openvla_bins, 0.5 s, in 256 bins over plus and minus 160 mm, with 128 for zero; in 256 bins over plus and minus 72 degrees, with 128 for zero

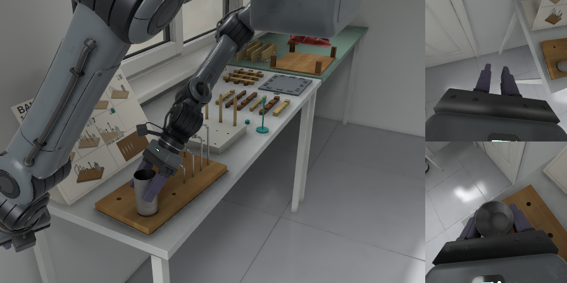R -176 121 1036, -53 85 1, -58 -38 72, 60. L -360 174 759, -39 44 81, 80 -28 54, 25. Base. Camera 1483, 0 -89 -46

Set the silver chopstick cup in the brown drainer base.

128 131 131 128 128 128 134 128 128 128 128 128 128 69 128 128 128
